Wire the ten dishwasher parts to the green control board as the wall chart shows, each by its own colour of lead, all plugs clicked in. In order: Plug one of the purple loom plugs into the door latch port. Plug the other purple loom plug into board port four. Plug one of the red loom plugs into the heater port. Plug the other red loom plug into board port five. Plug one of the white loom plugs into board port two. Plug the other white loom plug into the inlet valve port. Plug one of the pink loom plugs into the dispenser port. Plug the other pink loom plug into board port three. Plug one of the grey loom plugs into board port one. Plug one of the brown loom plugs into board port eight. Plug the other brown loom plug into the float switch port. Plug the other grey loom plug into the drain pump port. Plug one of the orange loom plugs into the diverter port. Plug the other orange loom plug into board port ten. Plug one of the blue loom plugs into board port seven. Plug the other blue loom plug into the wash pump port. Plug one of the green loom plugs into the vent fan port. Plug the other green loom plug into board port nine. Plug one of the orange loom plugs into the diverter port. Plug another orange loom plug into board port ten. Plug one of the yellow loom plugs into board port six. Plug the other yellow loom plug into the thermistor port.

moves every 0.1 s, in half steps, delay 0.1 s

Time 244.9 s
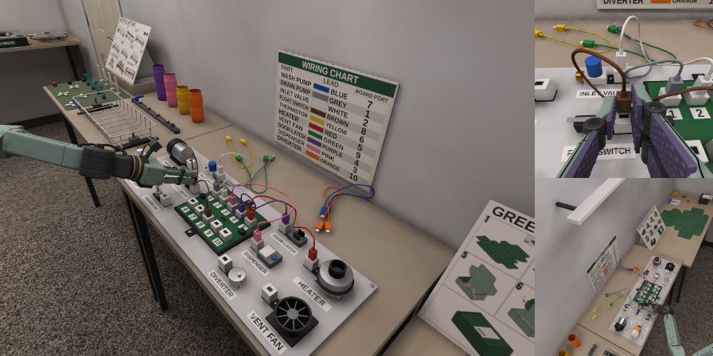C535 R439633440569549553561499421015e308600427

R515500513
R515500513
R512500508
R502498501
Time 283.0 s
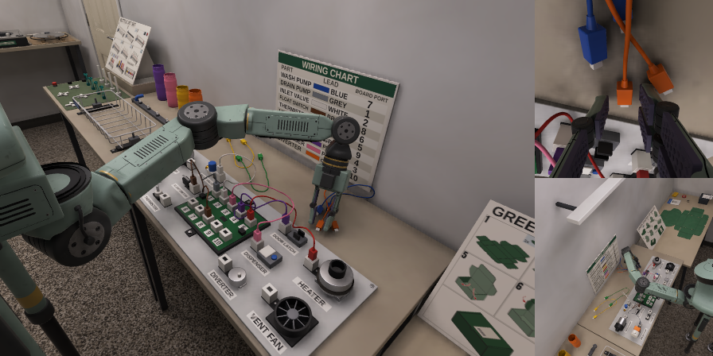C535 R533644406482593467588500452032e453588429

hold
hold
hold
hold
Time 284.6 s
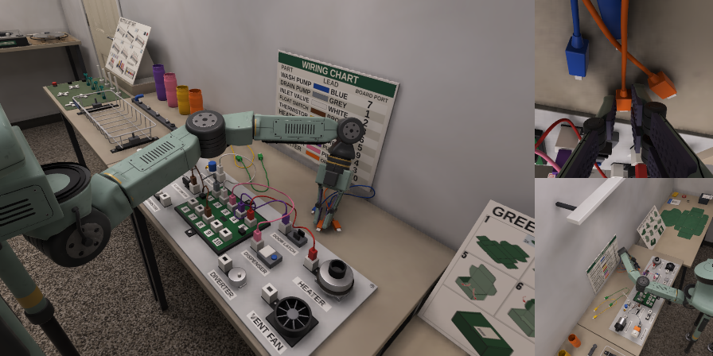C535 R534645407477588458587499451015e458593427

R496446499518500492500
R497432497521500489500
R497456497
R500490500
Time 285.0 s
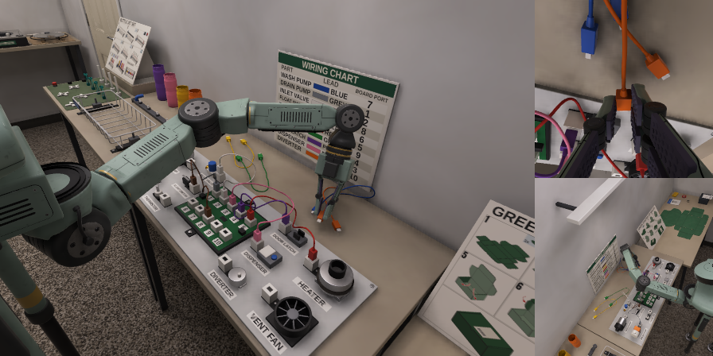C535 R533636407482593468587500451015e455586427

hold
hold
hold
R498472493511504488500
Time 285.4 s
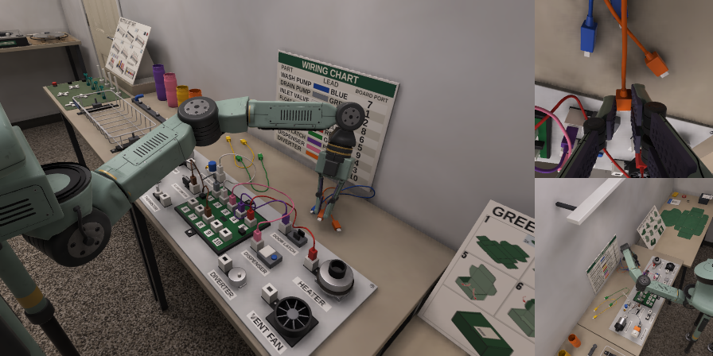C535 R534636407482593468587500451015e455585427

R496442483520508475500
R493422478523510467500
R493428478522508469500e451460513
R496430478524510470500e463484515
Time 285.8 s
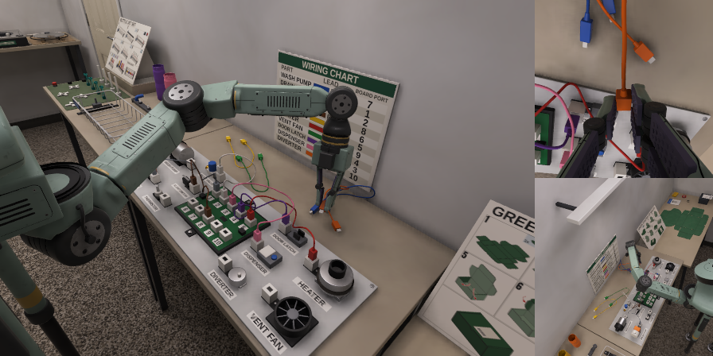C535 R533624404497598481584492446015e448576429

R496432478522510472500e474500514
R496428475524510473500e476492509
R494436471525508474500e483490504
R494446458527508473500e492490501
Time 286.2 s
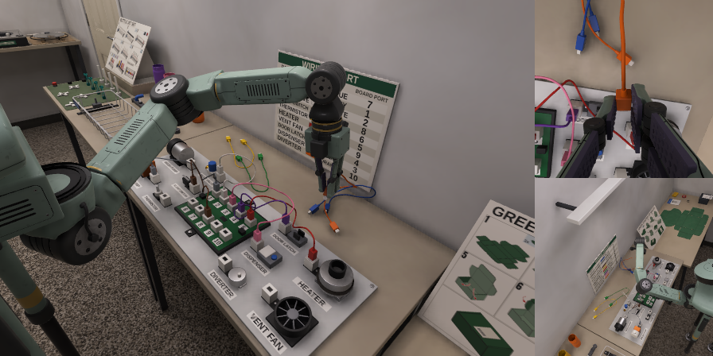C535 R532608398519598500577486438015e440572431

R493462441527510473500e501498498
R494480431528510474500e511500494
R494496425528508474500e516494488
R494504422530508475500e531500482
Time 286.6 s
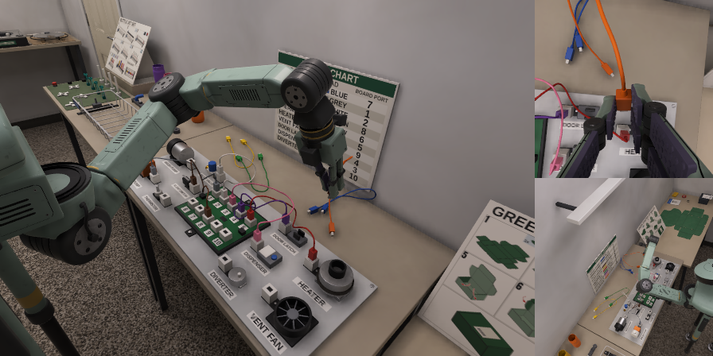C535 R530603385538591518570485430015e441571430

R493506430527508478500e533498481
R497506455518506486500e523498486
R499504483
hold
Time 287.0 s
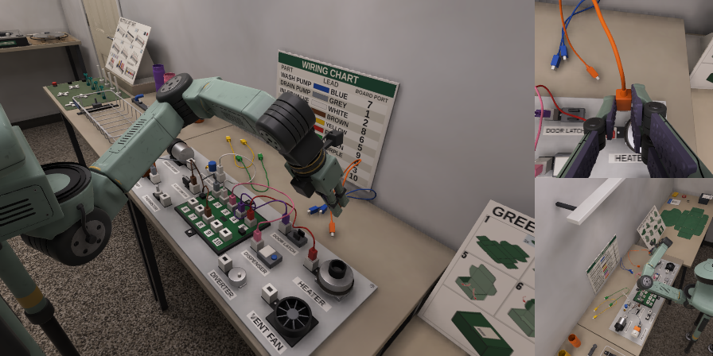C535 R530604375548583528565488425015e446571427

hold
hold
B499501500
B494505500
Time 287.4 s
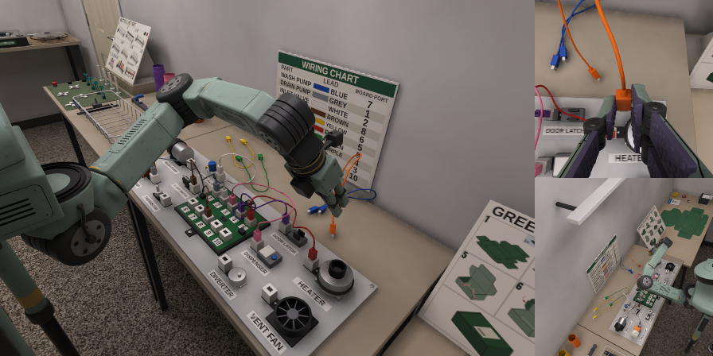C535 R530604375548583528565488425015e446571427

B487512500
B478520500
B469527500
B462533500
